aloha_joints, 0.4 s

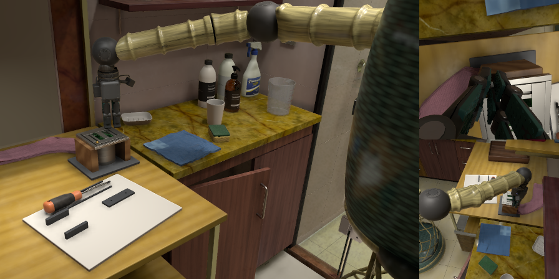R joints 85 18 78 57 93 77 -15, 957 -93 119, -1 -2 -100, -81 59 0, 8. Torso joints 820. Base. Camera 61 724 635, 48 -76 -43, -83 -56 6
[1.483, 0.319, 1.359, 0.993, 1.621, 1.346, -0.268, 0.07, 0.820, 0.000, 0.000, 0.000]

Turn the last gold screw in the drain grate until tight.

[1.480, 0.315, 1.361, 0.973, 1.621, 1.344, -0.610, 0.00, 0.820, 0.000, 0.000, 0.000]
